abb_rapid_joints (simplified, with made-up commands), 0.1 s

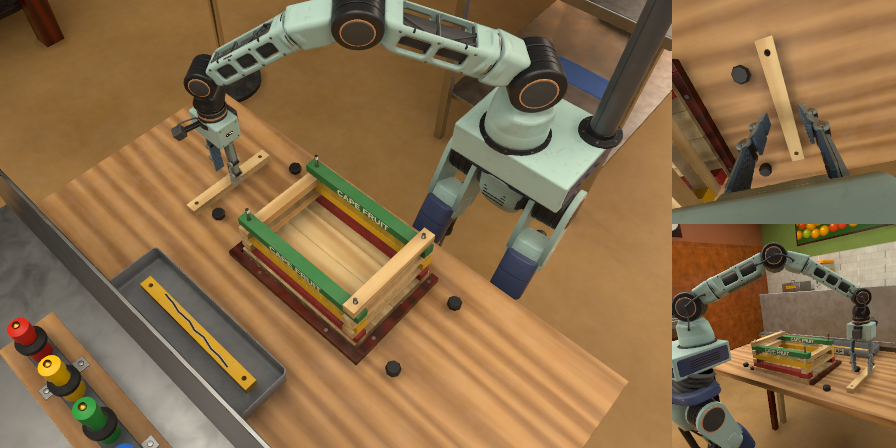R joints 46 62 -10 63 11 55 -56, 435 -493 61, 0 1 -100, -1 -100 0, 52. Torso joints 400. Base. Camera 940 347 1154, -42 -40 -81, -68 73 -1
MoveAbsJ [45.5,62.2,-9.8,63.4,10.6,55.5,-55.6], v10, fine, tool0;
g_MoveTo 51.9;
Set_torso [400.5];
Set_base [0.0,0.0,0.0];

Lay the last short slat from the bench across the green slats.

MoveAbsJ [45.4,62.3,-9.8,64.0,10.7,54.4,-55.5], v50, fine, tool0;
Set_base [-0.1,0.0,0.0];
